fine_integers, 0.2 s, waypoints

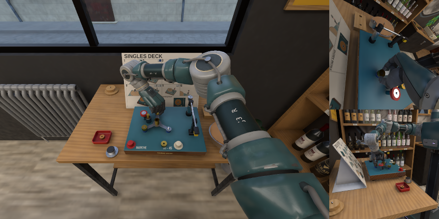R 566 -103 883, 0 -1 -100, -75 -66 0, 10, tips 14 30 124, 15 64 125, 7 45 63, -10 42 56, -22 42 51. Base. Camera 133 -23 1345, 68 -18 -71, -26 -97 0
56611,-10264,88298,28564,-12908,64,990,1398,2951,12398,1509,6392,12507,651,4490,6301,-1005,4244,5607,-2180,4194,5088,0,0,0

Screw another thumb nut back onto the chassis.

56673,-10383,88354,24793,-19146,4,0,1682,4311,12035,1735,5174,12150,646,4442,6340,-1005,4335,5563,-2143,4193,5077,1,0,-1
